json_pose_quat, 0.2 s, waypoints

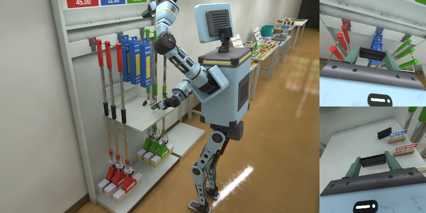R 523 48 59, 90 0 -44, 0 -100 0, 67. L 484 187 801, 86 -6 -50, -6 -100 0, 67. Base. Camera -477 1463 961, 49 -74 -46, -83 -56 0
{"right": {"position": [0.523, 0.048, 0.059], "rotation": [0.001, 0.850, -0.002, 0.527], "gripper": 0.067}, "left": {"position": [0.484, 0.187, 0.801], "rotation": [0.017, 0.865, -0.027, 0.500], "gripper": 0.067}, "base": [0.000, 0.000, 0.000]}

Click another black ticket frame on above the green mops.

{"right": {"position": [0.518, -0.016, 0.119], "rotation": [-0.021, 0.835, 0.028, 0.549], "gripper": 0.058}, "left": {"position": [0.484, 0.186, 0.800], "rotation": [0.016, 0.866, -0.027, 0.500], "gripper": 0.057}}
